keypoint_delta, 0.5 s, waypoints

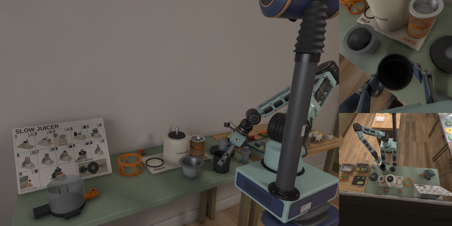R 288 589 1123, -45 88 14, 30 0 95, 89. Base. Camera 1401, 0 29 96, 100 -1 0

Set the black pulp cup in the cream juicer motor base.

R475358485489500544537500512 B500500500
